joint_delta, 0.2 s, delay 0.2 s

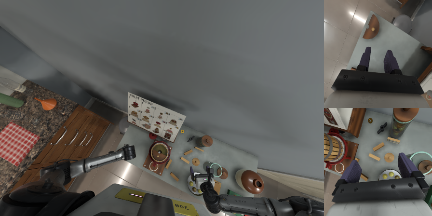R joints 20 59 -114 124 -45 -70 -72, 146 -246 239, 62 15 -77, 23 -97 0, 94. L joints -7 41 -60 107 4 -92 -21, 156 277 152, -4 42 -91, 100 9 0, 36. Torso joints 680. Base. Head 11 69. Camera 215 11 1023, 36 7 -93, 19 -98 0

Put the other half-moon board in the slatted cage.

L468493582462571533596500 B500500500
